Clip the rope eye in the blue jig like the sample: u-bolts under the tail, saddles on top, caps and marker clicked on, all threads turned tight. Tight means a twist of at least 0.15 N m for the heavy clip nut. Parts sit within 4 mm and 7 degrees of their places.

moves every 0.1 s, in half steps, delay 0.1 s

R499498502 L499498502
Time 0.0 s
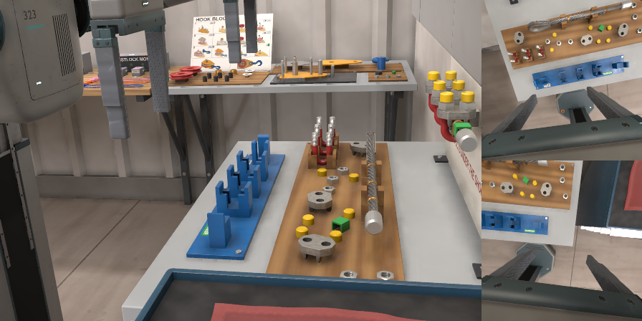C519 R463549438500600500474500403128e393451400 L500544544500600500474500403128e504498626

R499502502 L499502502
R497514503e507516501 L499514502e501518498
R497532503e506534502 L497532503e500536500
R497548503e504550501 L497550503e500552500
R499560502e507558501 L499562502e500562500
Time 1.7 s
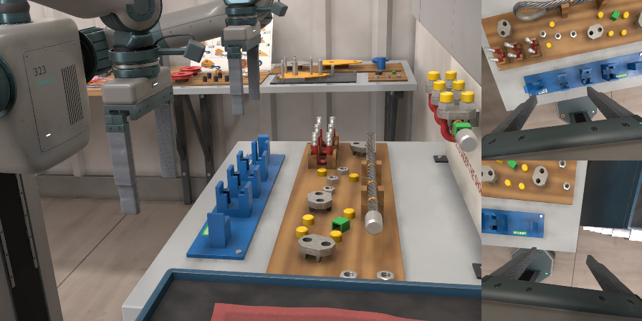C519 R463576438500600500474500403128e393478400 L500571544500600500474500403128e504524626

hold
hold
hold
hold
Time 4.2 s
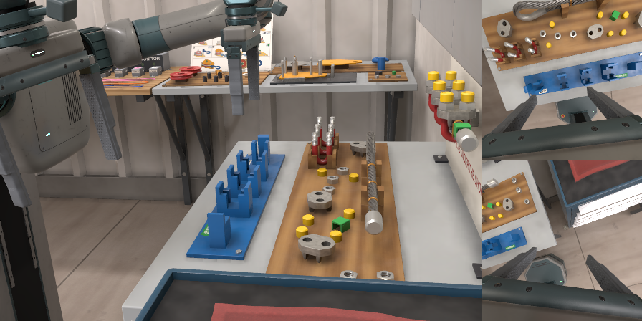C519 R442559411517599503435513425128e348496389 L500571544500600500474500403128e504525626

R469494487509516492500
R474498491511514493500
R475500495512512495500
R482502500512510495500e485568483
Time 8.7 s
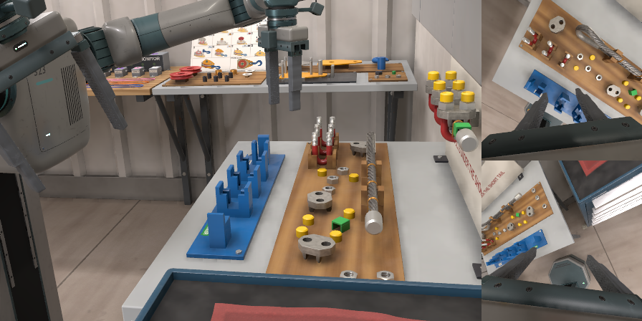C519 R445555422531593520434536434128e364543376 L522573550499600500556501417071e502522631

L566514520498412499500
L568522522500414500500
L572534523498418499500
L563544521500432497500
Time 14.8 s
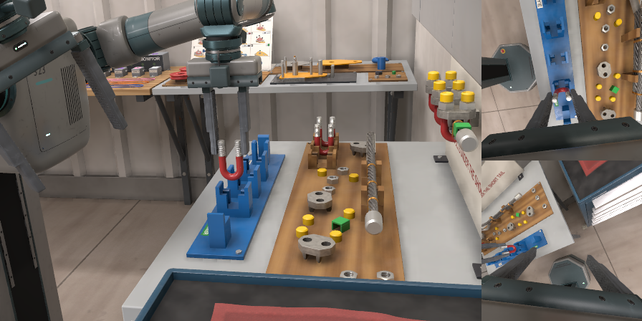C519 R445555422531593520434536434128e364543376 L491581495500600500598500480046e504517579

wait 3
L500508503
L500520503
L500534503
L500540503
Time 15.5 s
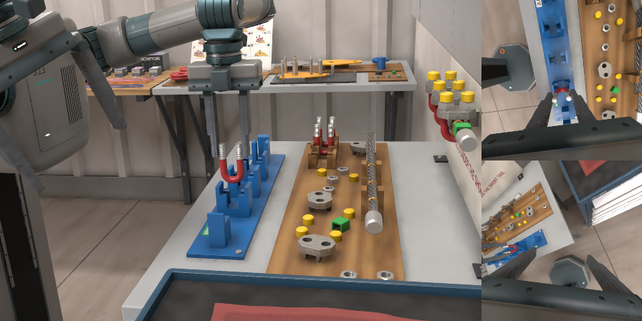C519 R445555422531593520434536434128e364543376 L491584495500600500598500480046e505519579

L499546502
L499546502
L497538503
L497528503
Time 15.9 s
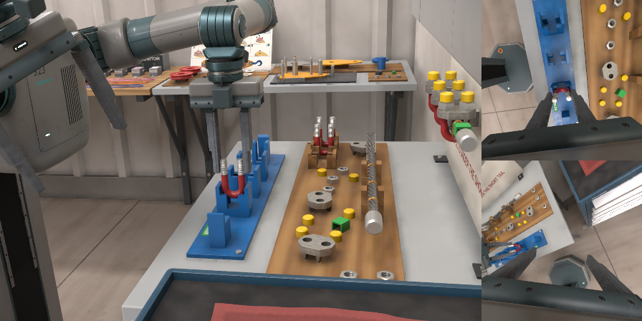C519 R445555422531593520434536434128e364543376 L491592495500600500598500480046e506524579

L497514503
hold
hold
L499500502500500500513
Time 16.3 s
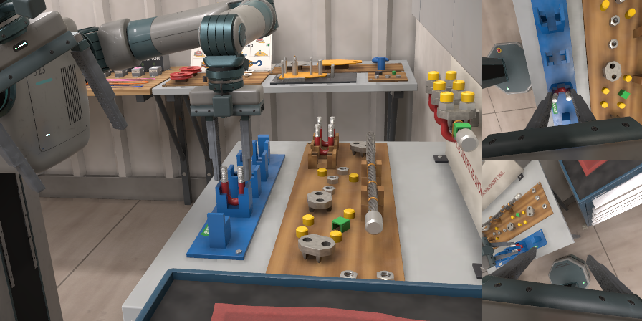C519 R445555422531593520434536434128e364543376 L491594496501600500598499480046e506525579

L499498502
hold
L499492504
L497480503
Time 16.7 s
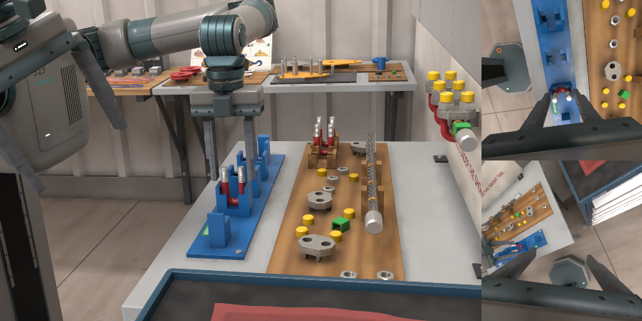C519 R445555422531593520434536434128e364543376 L491594495500600500598500480059e506525579

L499466504
L502452507
L509444515
L530452545
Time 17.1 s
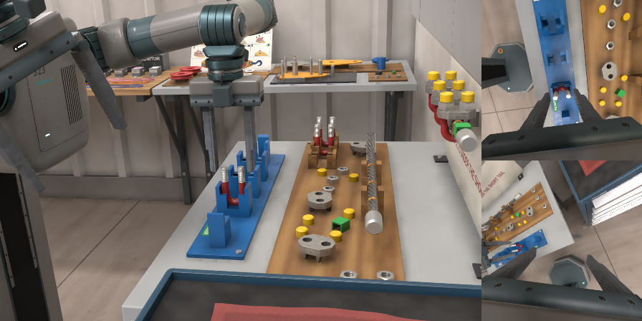C519 R445555422531593520434536434128e364543376 L492588496501600500598500480059e506522580

L551470580e506486578
L571484609e508496610
L581492623499500502503
L584496628
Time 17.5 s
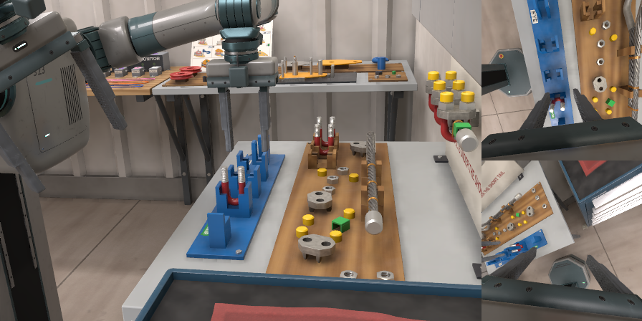C519 R445555422531593520434536434128e365543376 L503583512500600500598500480062e507519597

L584498628
L584498628
L587496628501500498504
L587496628
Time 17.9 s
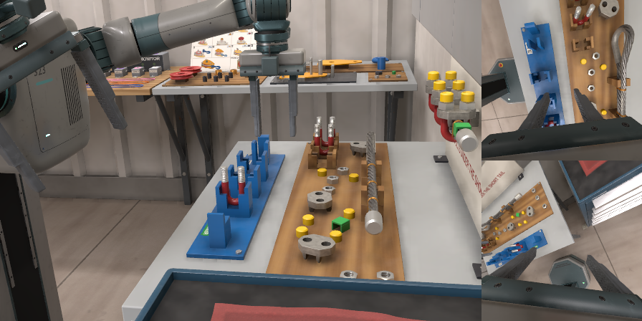C519 R445555422531593520434536434128e364543376 L518583533500600499598500480066e506522618

L585496629e478508593
L585498629
L584498628
L581498623
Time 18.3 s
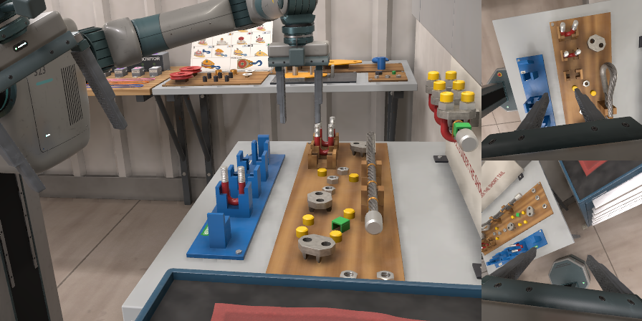C519 R445555422531593520434536434128e364543376 L531583552500600499598500479066e503524630

L574500612
L556510587
L537520559
L519522531
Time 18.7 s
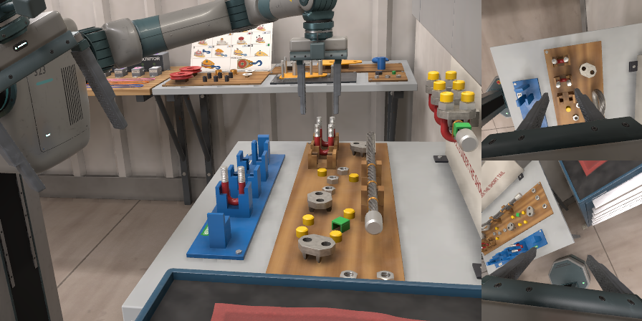C519 R445555422531593520434536434128e364543376 L544584570500600499598500479066e499526641

L509516515
hold
hold
hold
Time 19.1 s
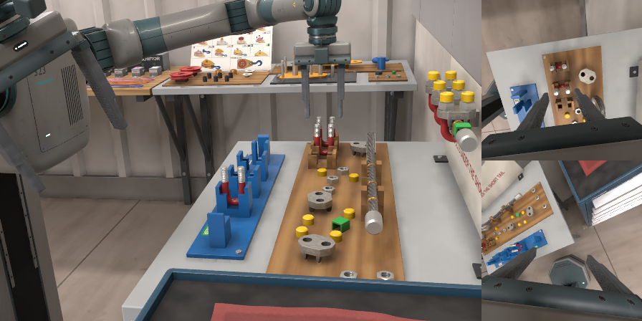C519 R445555422531593520434536434128e364543376 L545587572500600500598500480066e499528643

L500514500
L502530501
L502546501
L502550501
L499542502e502518501
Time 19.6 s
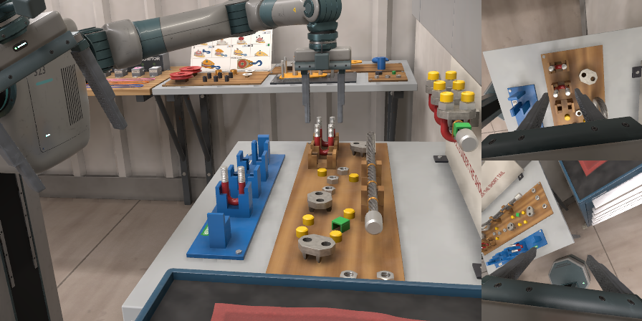C519 R445555422531593520434536434128e364543376 L546592572500600500598500480066e499531643

L499532502e503508497
Le501504498
L499506502500498500460
L499500502500500500460
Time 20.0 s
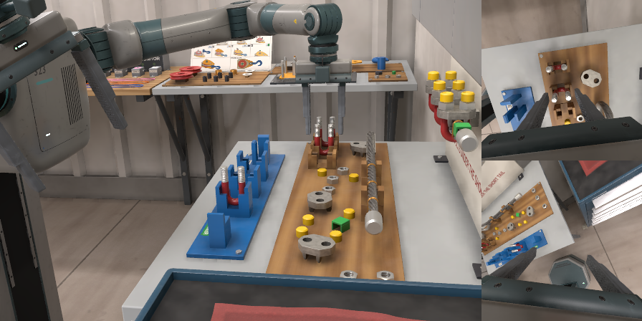C519 R445555422531593520434536434128e364542376 L546597572500600500598500480066e499533644

L497500503500500500460
L499500502500500500490
L499500502500500500490
L499500502500500500490
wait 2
L499496502
L499484502
L499468502
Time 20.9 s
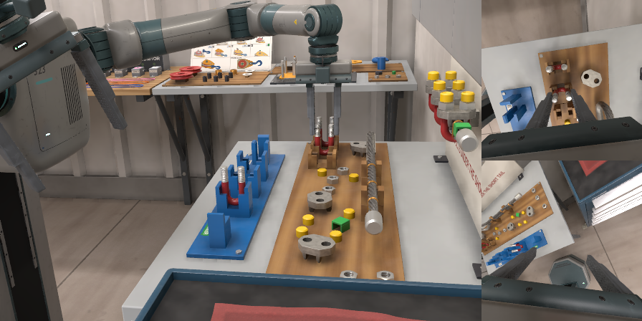C519 R445555422531593520434536434128e364542376 L546597572500600500598500480046e499532643

L499448502
L496436499
L488428493
L478426479
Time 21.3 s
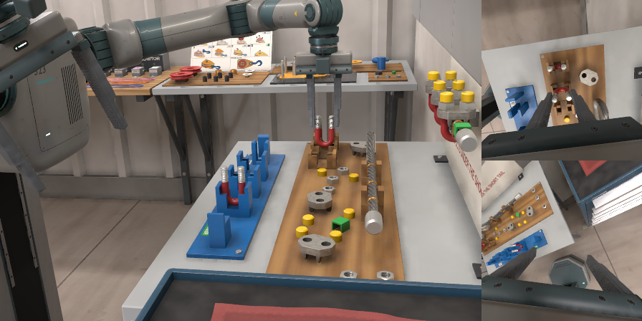C519 R445555422531593520434536434128e364542376 L546589572500600500598500480046e499528643

L451438450
L424456420
L403474397e516476449
L395484388e519476436
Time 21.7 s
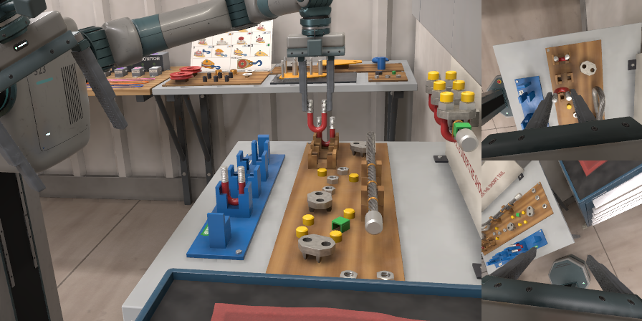C519 R445555422531593519434536434128e364542376 L537580563500600500598500480046e500523637

L392488386e520476428
L392492386e521480417
L392492386e521480408
L392492386e519480401
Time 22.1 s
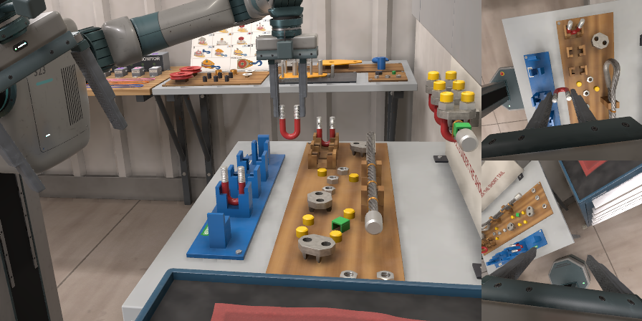C519 R445555422531593520434536434128e364543376 L519578543501600501598500480046e504519624

L395492391e515482399
L403494400e510480402
L424504422
L446516446
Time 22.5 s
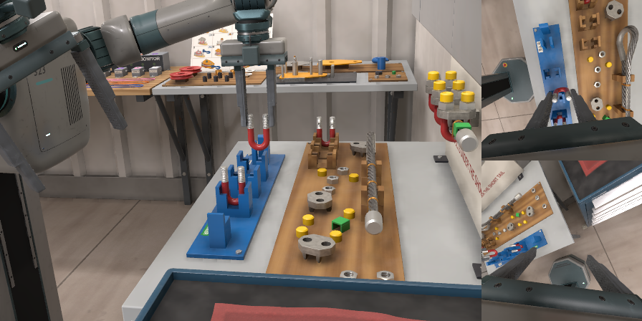C519 R445555422531593520434536434128e364543376 L501577524500600501598500480046e506515607

L472518472
L488516490
hold
L497502503
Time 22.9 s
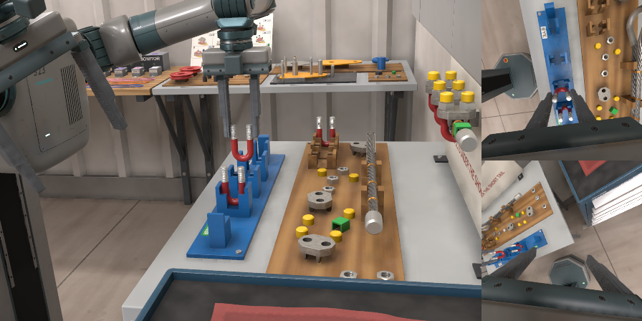C519 R445555422531593520434536434128e364543376 L496581519500600500598500480046e506517603

hold
hold
hold
hold
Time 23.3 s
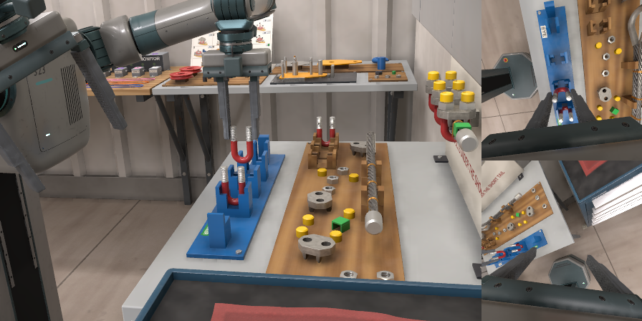C519 R445555422531593520434536434128e364543376 L496581519500600500598500480046e506517603

hold
L497508503
L497520500
L497534500
L499542502
L497546503
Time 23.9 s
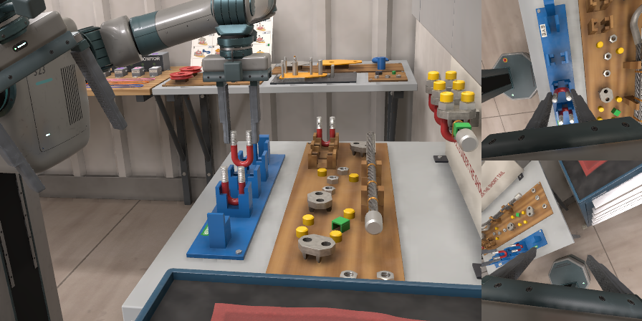C519 R445555422531593520434536434128e364543376 L496585518500600500598500480046e507520603

L497546503
L499538502
L499528502
hold
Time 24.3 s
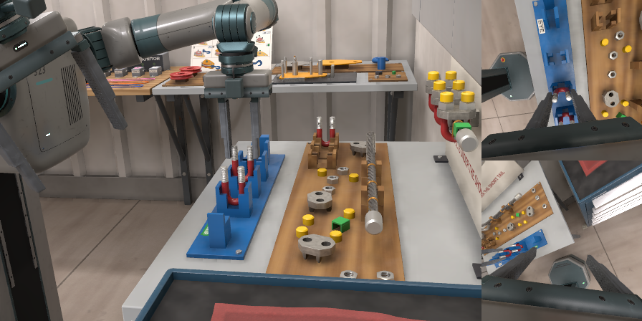C519 R445555422531593520434536434128e364543376 L496593519500600500598500480046e508524603

L497504503
hold
hold
R514502514499502502500 L497500503500500500513
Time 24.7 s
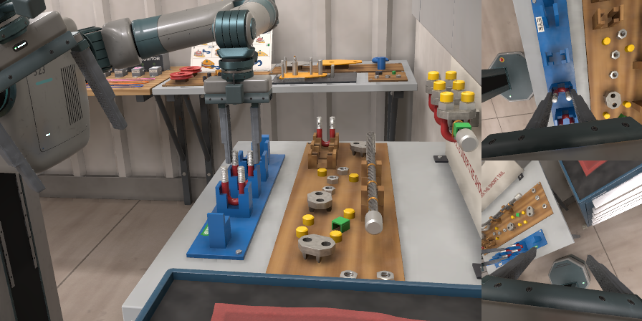C519 R445555422531593520434536434128e364543376 L496594519500600500598500480046e508525603

R533506529500504503500
R562512551501508506500e610518502 L500498503
R585516567502514507492e632508509 L500494503
R602520581501518508500e645492518 L500480503e500498497
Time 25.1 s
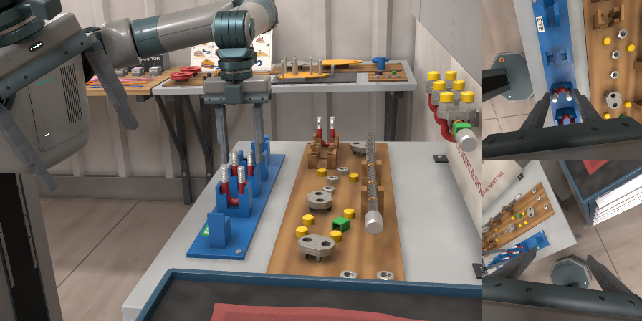C519 R451557427529594519431535436128e380545376 L496594519500600500598500480059e508525603

R611522588501522511482e649476526 L499464504e496478502
R616524592500526513500e650468537 L502448510e496480499
R617522593500528513486e647464548 L511440522e492466519
R617524593500530513500e642464557 L535454555e491480555
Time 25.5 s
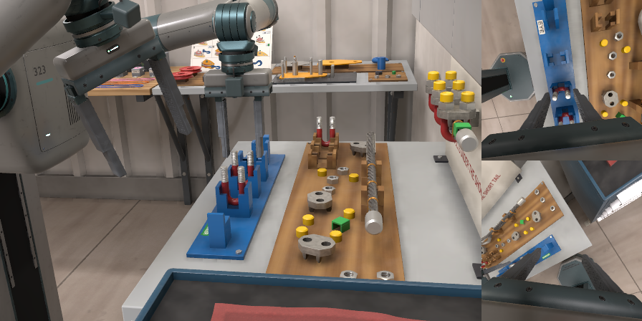C519 R471561441524596516421529446092e406540382 L497588519500600500598500480059e507521604

R617524593500532513485e636460565 L562472589500500500503
R619524595500534513500e634472573 L581488615
R619524595500536513486e632474585 L591494629
R619526592500536513500e625464594 L593496633
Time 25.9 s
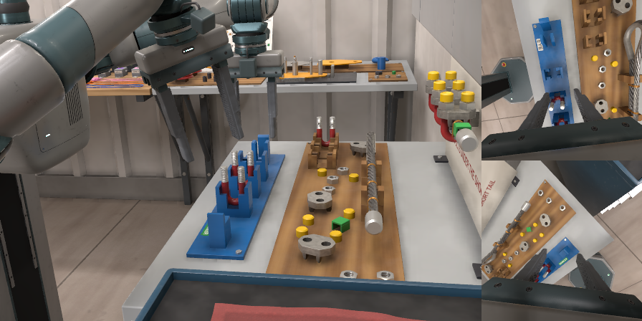C519 R492565456518598512410521462063e430534394 L508583534500600500598500480062e505520621

R617526591497536513486e620464603 L593496633500500500503
R617524591497536513500 L593496633
R617524591498536512492 L594496634
R620524590497536510500 L594498634
